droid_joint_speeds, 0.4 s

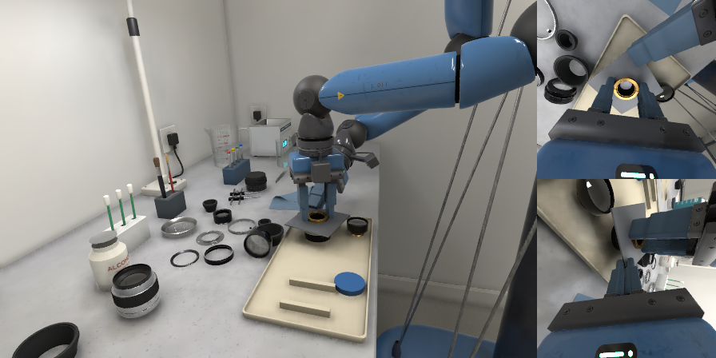R joints 3 -16 80 69 -44 -5, 413 -88 44, 57 62 -54, 36 39 84, 5. L joints -35 11 73 0 -85 127, 422 -29 57, 0 0 -100, -100 -2 0, 42. Torso joints 831. Base. Camera 544 517 330, -5 -94 -33, -99 8 -7

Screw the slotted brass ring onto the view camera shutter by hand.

[0.00, 0.00, 0.00, 0.00, 0.00, 0.00, 1.00, -0.01, -0.03, 0.03, -0.01, -0.01, -2.22, 0.67, 0.000, 0.000, 0.000, 0.000]
